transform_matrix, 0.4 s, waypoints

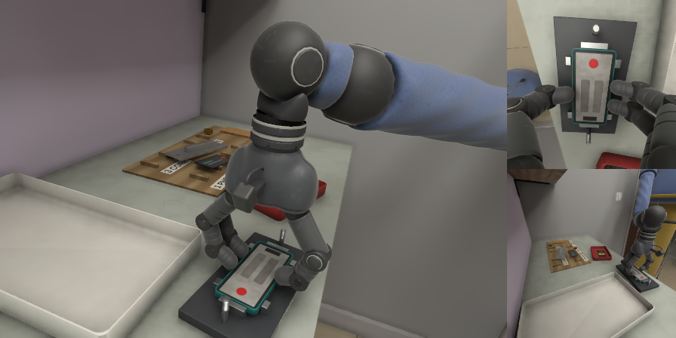R 837 -23 33, 0 0 -100, 82 -58 0, 48, tips 0 -36 161, 15 35 161, -15 35 161. Base. Camera 919 308 318, -16 -91 -39, -99 13 11
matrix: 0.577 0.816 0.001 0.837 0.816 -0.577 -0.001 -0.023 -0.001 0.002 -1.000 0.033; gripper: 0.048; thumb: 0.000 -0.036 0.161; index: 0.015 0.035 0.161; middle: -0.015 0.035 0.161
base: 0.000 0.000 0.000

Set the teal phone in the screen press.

matrix: 0.578 0.816 0.001 0.837 0.816 -0.578 -0.001 -0.023 -0.001 0.001 -1.000 0.025; gripper: 0.033; thumb: 0.000 -0.022 0.154; index: 0.015 0.025 0.158; middle: -0.015 0.024 0.157
